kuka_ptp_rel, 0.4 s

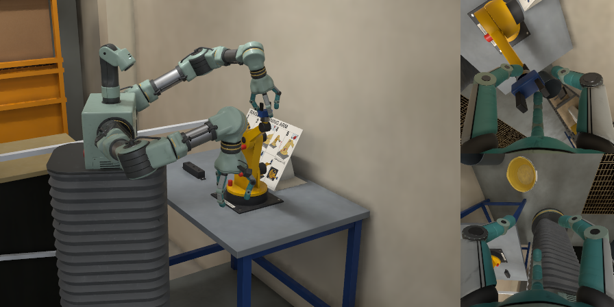R joints 131 76 -112 94 -123 132 -25, 401 -492 340, 0 9 -100, -100 8 0, 79, tips 0 -48 146, 41 23 146, -41 24 146. L joints 119 10 -96 65 -125 121 38, 612 78 440, 30 15 -94, 84 43 33, 55, tips 0 35 146, 32 -17 146, -32 -17 146. Torso joints 343. Base. Camera 218 -2118 1059, 10 94 -34, 99 -11 1

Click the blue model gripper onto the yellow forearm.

R: PTP_REL {A1 -0.02, A2 -0.02, A3 -0.01, A4 -0.05, A5 0.02, A6 -0.03, A7 -0.01}
R: GRIP(79.3)
L: PTP_REL {A1 5.23, A2 -2.91, A3 -1.89, A4 -6.95, A5 2.32, A6 3.90, A7 -6.74}
L: GRIP(69.4)
L: SET_thumb({thumb_x 0.0, thumb_y 1.4, thumb_z 0.6})
L: SET_index({index_x 0.0, index_y -0.2, index_z 1.1})
